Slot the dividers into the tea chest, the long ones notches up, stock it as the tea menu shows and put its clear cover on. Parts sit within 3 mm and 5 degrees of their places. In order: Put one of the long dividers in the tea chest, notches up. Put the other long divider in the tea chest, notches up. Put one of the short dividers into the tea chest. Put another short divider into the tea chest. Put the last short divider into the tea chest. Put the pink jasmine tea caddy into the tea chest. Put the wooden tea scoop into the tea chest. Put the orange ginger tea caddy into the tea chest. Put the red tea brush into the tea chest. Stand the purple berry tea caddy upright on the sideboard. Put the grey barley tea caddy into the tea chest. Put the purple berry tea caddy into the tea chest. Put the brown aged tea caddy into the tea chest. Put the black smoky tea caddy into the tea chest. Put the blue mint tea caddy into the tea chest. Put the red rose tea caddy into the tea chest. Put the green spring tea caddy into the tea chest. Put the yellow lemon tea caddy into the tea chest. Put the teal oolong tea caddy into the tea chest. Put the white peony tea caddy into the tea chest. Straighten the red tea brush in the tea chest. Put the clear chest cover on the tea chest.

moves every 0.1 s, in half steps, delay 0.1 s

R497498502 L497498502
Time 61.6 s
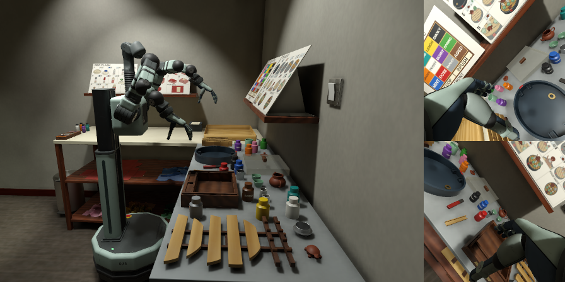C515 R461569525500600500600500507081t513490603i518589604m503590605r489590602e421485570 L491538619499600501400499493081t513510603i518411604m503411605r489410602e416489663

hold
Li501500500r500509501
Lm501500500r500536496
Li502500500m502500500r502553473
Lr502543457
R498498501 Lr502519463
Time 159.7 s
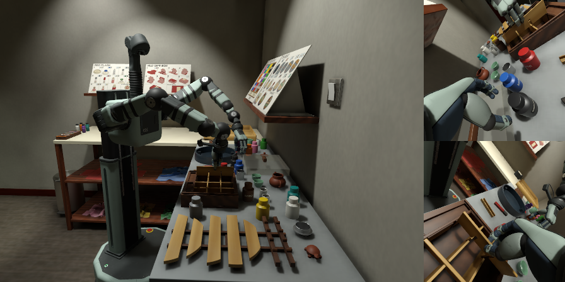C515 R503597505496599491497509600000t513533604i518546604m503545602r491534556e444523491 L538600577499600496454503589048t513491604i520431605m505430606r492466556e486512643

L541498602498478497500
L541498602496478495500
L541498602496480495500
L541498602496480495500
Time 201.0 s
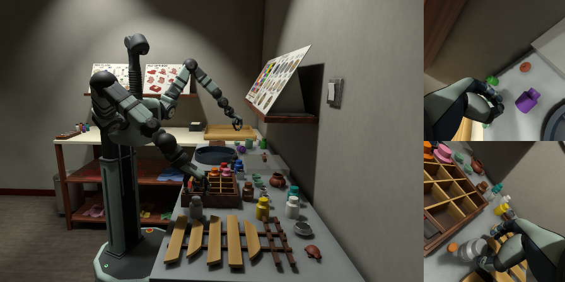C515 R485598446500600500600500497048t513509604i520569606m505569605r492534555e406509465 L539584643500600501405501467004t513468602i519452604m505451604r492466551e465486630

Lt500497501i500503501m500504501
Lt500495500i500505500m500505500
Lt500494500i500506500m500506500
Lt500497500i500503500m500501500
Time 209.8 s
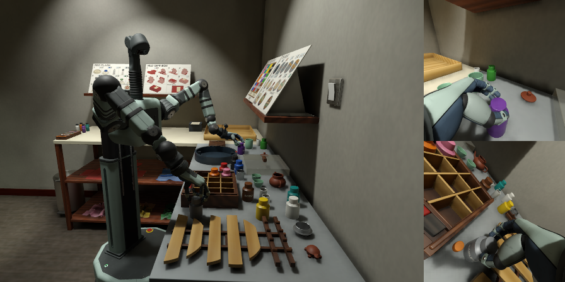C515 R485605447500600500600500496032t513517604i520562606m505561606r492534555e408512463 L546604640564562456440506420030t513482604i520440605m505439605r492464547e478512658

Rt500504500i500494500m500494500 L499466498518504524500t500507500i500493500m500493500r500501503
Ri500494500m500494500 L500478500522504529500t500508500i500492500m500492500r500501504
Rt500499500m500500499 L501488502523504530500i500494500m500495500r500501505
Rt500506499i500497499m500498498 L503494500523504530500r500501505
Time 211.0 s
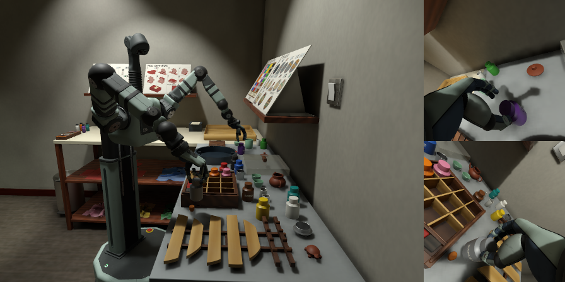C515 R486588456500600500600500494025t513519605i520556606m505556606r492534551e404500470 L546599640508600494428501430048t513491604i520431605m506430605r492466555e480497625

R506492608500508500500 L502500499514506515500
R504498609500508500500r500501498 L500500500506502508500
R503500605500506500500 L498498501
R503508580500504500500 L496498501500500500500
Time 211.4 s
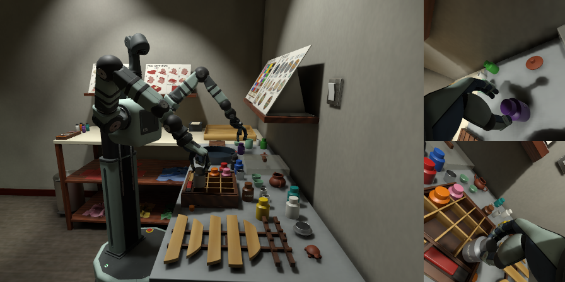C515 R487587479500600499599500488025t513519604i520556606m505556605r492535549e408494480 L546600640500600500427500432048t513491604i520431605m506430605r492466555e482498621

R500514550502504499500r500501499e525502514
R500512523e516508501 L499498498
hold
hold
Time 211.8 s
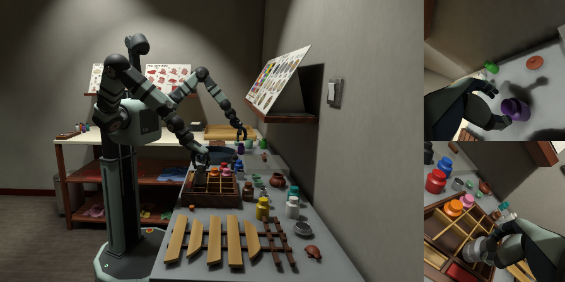C515 R488590485501600500599499486025t513519604i520556606m505556605r492536548e411494482 L546600640500600500427500432048t513491604i520431605m506430605r492466555e482498621

hold
hold
hold
L498498501
hold
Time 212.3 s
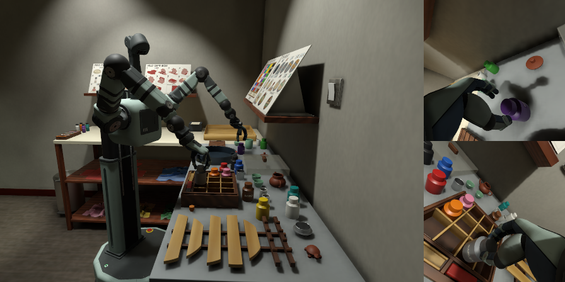C515 R488590485501600500599499487025t513519604i520556606m505556605r492536548e411494482 L546600640500600500427500432048t513491604i520431605m506430605r492466555e481498621

L497498502
hold
hold
hold
R498502501496500501500 L499514498t500496500i500504500m500503500
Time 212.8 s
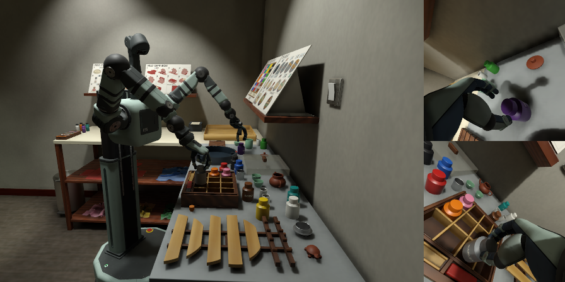C515 R488589485501600500599499487025t513519604i520556606m505556605r492536548e411494482 L546600640500600500427500432048t513491604i520431605m506430605r492466555e481498621

R498508501493500500500 L498528497t500495500i500505500m500505500
R498512501 L499534498t500495500i500505500
R500516500497500500500 L499530498t500496500i500505500m500505500
R497526500 L498518497t500496500i500505500m500505500
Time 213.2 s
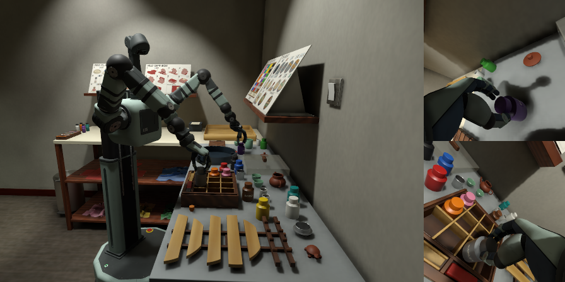C515 R488592485500600496599499487025t513519604i520556606m505556605r492536548e414495483 L546606640500600500427500432037t513486604i520436605m505436605r492466555e485502621

R497534500 Lt500496500i500505500m500505500
R496538501 L497498500t500496500i500505500m500505500
R497536500 Lt500496500i500505500m500505500
R497526500 Lt500499500i500503500m500505500
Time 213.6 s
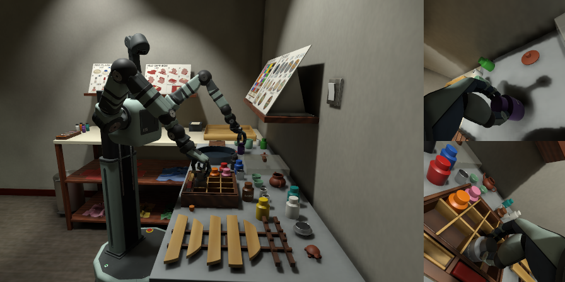C515 R488600485500600496599499487025t513519604i520556606m505556605r492536548e418499482 L546607640500600500427500432028t513482605i520442605m505441605r492466555e486502620

R497516500 Lt500497499i500501499m500501499
R497506500 Lt500491498i499503499m500502499r500500498
Lt501485497i499505499m500504498
Li499506499m500506498r500500497
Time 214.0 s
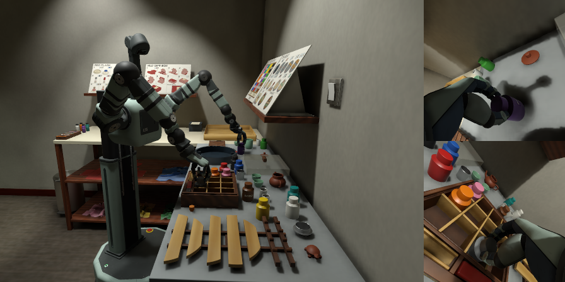C515 R488602485500600496599499487025t513519604i520556606m505556605r492536548e420500481 L546607640500600500427500432026t513481604i520442605m506442605r492466554e486502620

Lt501486497i499508498m499507498
Rt501511498i499494499m500494498 L498494501r500500498
R497500500t500504499i500498499m500498499 L498476501r500500498
R497502500t500499500i500501500m500501500 L497454500m500507498r500500498
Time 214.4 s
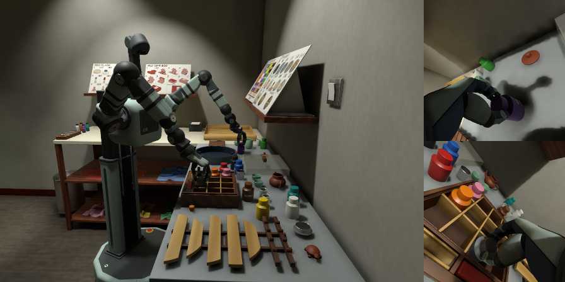C515 R488602485500600496599499487026t513518605i520556606m505557606r492536548e420500481 L546605640500600500427500432025t513480604i520442605m505442605r492466551e485501621

L496430498
R497496500i500501500m500501500 L494416492500502500500r500500498
R494478499t500499500i500501500m500501500 L487418470500510500500
R489460496t500497500i500503500m500503500 L481430444502520499500
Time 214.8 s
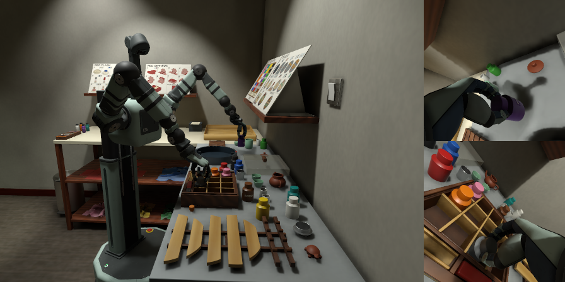C515 R488601485500600496599499487029t513517605i520558606m505558606r492536548e419499481 L545590637500600500425500434025t513480604i520442605m505442605r492466549e475492620

R467450482t500494500i500508500m500507500r500499502 L475454419502530499500r500499499
R439448468t500492500i500510500m500510500r500499504 L468478404501536502500
R421462457t500495500r500499505 L465492396500536500500
R415480456t500498500r500499505 L467498395500536500500t500486497r500499499
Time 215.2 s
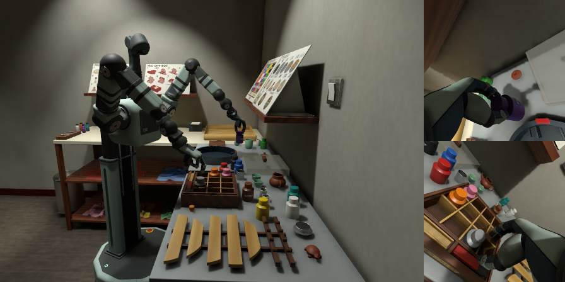C515 R476591479501600496599499487046t513510605i520568606m505568606r492535551e403493478 L540584618501600500411501454025t513480604i520442605m505442605r492465548e467486614

R429494465 L467500395500538500500
R452498476r500500502 L469498396500538500500
R476498488 L468498397498538501500
Rr500500501 L469500398498538501500
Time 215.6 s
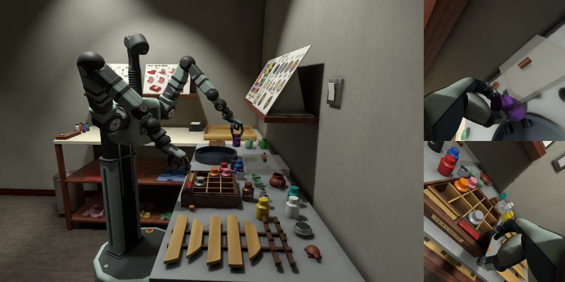C515 R465591474501600497599499487047t513509605i520569606m505569606r492534555e391493474 L533584595500600501402500481025t512480604i520443605m505442605r492464547e462484607

L469500398499538498500
L466498398499538498500
L465498396500538500500
L468498397500538500500
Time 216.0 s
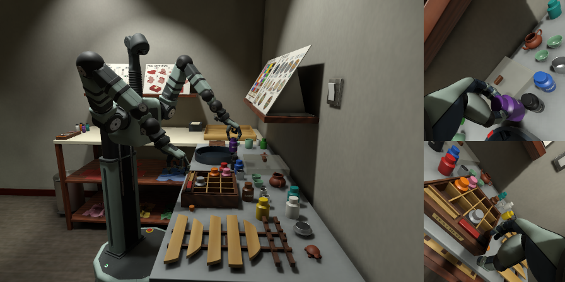C515 R466591474501600497599499487047t513509605i520569606m505569606r492534555e391493474 L526584572501600501400501509025t512480604i520442605m505443605r492464547e459484600

L469498398500538500500
L467498400498538501500
L467498400498536501500
L467498400499536498500
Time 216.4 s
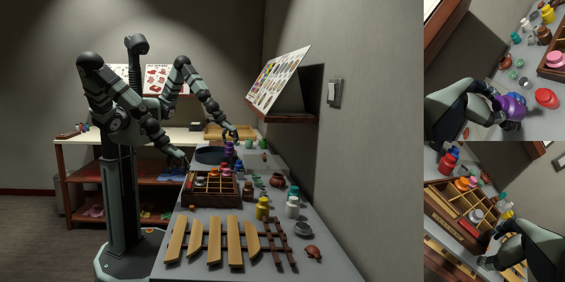C515 R466591474501600497599499487047t513509605i520569606m505569606r492534555e392493474 L520584550500600500407500537025t512480604i520442605m505444605r492464547e458486593

L466498398499538498500t503486496m500505498
L468498397500538500500
L469498398500538500500
L467498400497538500500e524526475
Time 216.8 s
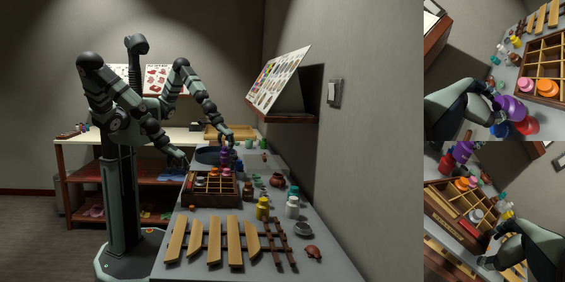C515 R465591474501600497599499487047t513509605i520569606m505569606r492534555e391493474 L514584530501600501419500558025t513480604i520442605m505444605r492464547e458488587

L467498400497538500500e532532479
L471496402500538500500
L467498400500538500500e521540462
L467500400499536498500e527546462
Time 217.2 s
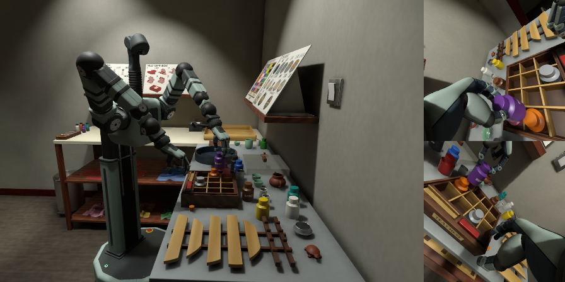C515 R466591474501600496599499487047t513509605i520569606m505569606r492534555e391493475 L506584504500600500442500581025t513480604i520442605m505444605r492464547e463497578

L471508407497534500500e532556463
L476518421498530501500e531562464
L485530449500520500500e527554472
L493534478499510498500
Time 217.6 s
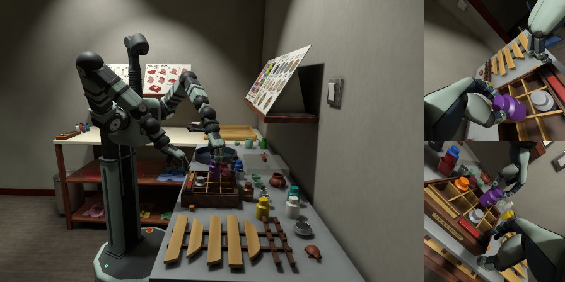C515 R466591473501600497599499487047t513509605i520569606m505569606r492534555e391493475 L501588487500600500460500592025t513480604i520442605m505444605r492464547e469508571

L496522495
L497508502
hold
hold
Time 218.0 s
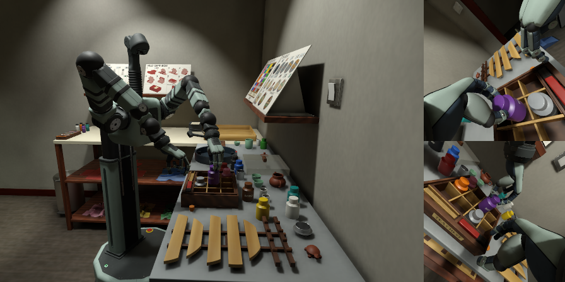C515 R465591474501600497599499487047t513509605i520569606m505569606r492534555e392493475 L501591486501600500462501592025t513480604i520442605m505444605r492464547e470510570

hold
hold
R499498506 L501498504t500486497i499509498
L502498506
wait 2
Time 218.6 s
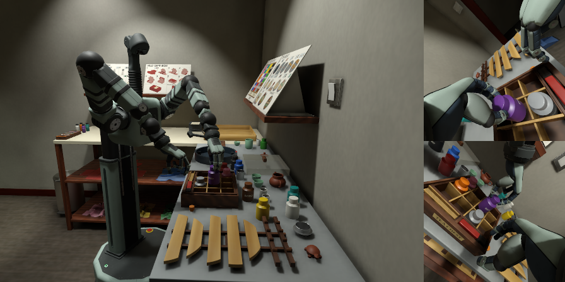C515 R465591474501600497599499487047t513509605i520569606m505569606r492534555e392492475 L501592486501600500462501592025t512480604i520442605m505444605r492464547e470510570

R500498503
hold
L498500501497500502500
L501502502496500505500
L501508502496500505500t503486497
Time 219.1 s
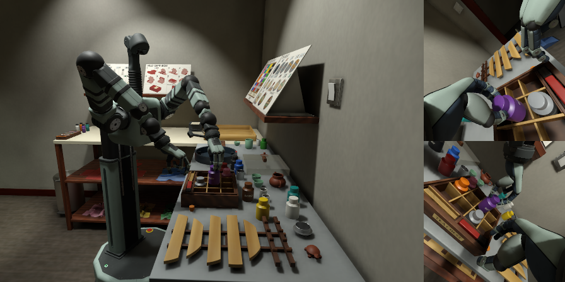C515 R466591474501600497599499487047t513509605i520569606m505569606r492534555e392492475 L501592486499600499462501592025t512480604i520442605m505444605r492464547e471511571

L500512503
L498520504498500501500
L500530503
L500536503
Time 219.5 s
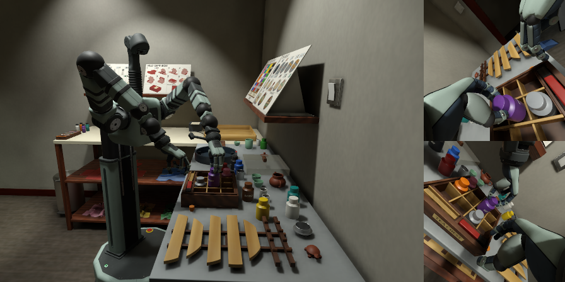C515 R466591474501600497599499487047t513509605i520569606m505569606r492534555e392492475 L501596486497600497462502592025t513480604i520442605m505444605r492464547e473514570

L500538503
L500532503
L498520501
L498508501
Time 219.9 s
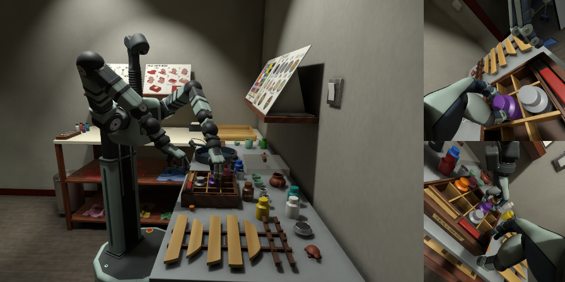C515 R466591474501600497599499487047t513509605i520569606m505569606r492534555e392492475 L501604486497600497462501592025t513480604i520442605m505444605r492464547e474518568

hold
L498500504
hold
hold
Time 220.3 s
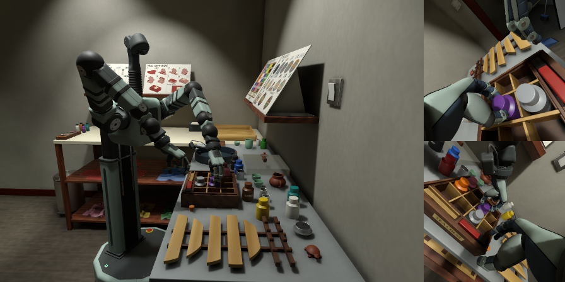C515 R466591474501600497599499487047t513509605i520569606m505569606r492534555e392492475 L501605486497600497462502592025t513480604i520442605m505444605r492464547e474518568

Ri500501500 Lt501493498i499505499m500502499
L500500503t501500500i500501500m500501500
Lt500501500i500499500m500499500
R502500503 L498494504
R516500505500502500500 L501478512t500501500i500499500m500498500
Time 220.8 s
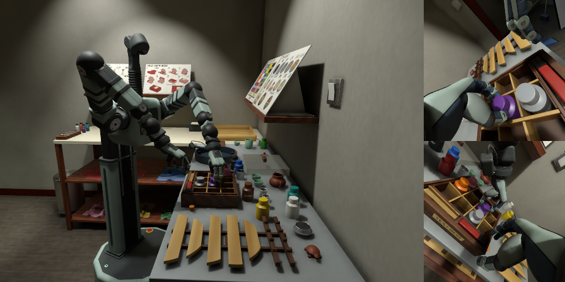C515 R466591474501600497599499487047t513509605i520569606m505569606r492534555e392492475 L501605486497600497462502592028t513482605i521441605m505443605r492464547e474518568

R536500505e538508501 L506464525497498500500i500499500
R563502508500504500500e563512508 L517464557495498496500t500504500i500495500m500495500
R587506510501506502500e582516516 L529474588494498495500t500507500i500492500m500491500r500501504
R600506513501506502500 L536486605492496496500t500508500i499491500m500490500
